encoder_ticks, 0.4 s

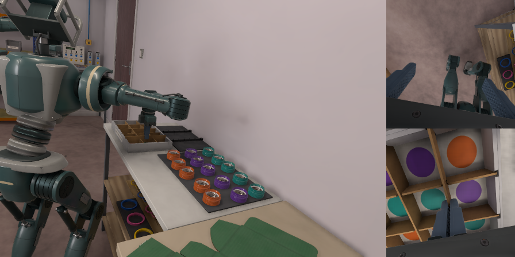R joints 113 97 -121 136 -98 86 -85, 278 -363 51, 0 0 -100, -82 -58 0, 2. L joints 138 51 -108 112 125 -98 59, 359 211 301, 0 0 -100, 0 -100 0, 110. Torso joints 317. Base. Camera -888 -662 499, 95 6 -30, 10 -98 15
3333,3151,666,3590,932,3025,1075,2,3621,2625,824,3325,3473,929,2724,110,317,0,0,2048

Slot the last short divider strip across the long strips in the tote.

3310,3147,647,3583,907,2991,1075,0,3621,2623,824,3323,3473,929,2725,110,317,0,0,2048
